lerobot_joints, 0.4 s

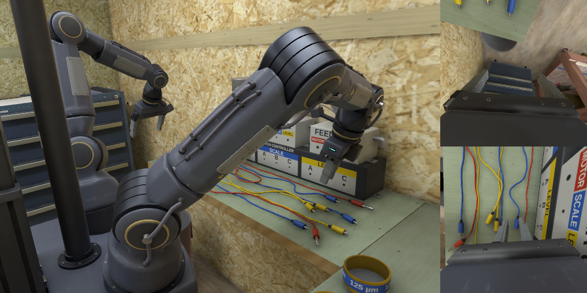R joints 27 36 33 78 -21 71 87, 536 -232 852, 1 34 -94, 98 18 7, 22. L joints -23 5 -38 109 -46 68 106, 345 432 896, -9 41 -91, -98 -19 0, 110. Torso joints 369. Base. Camera -126 -678 1180, 56 77 -30, 80 -60 -5
{"right_j1.pos": 26.8, "right_j2.pos": 36.5, "right_j3.pos": 33.2, "right_j4.pos": 78.3, "right_j5.pos": -20.6, "right_j6.pos": 70.6, "right_j7.pos": 86.8, "right_grip.pos": 20, "left_j1.pos": -23.0, "left_j2.pos": 4.7, "left_j3.pos": -37.9, "left_j4.pos": 109.2, "left_j5.pos": -45.6, "left_j6.pos": 67.6, "left_j7.pos": 105.8, "left_grip.pos": 100, "t1.pos": 369.4, "forward.pos": 0.0, "left.pos": 0.0, "turn_left.pos": 0.0}

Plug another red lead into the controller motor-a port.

{"right_j1.pos": 31.2, "right_j2.pos": 42.3, "right_j3.pos": 30.1, "right_j4.pos": 66.0, "right_j5.pos": -16.5, "right_j6.pos": 76.7, "right_j7.pos": 84.8, "right_grip.pos": 20, "left_j1.pos": -23.0, "left_j2.pos": 4.8, "left_j3.pos": -37.9, "left_j4.pos": 109.2, "left_j5.pos": -45.6, "left_j6.pos": 67.6, "left_j7.pos": 105.8, "left_grip.pos": 100, "t1.pos": 369.3, "forward.pos": 0.2, "left.pos": 0.1, "turn_left.pos": 0.0}
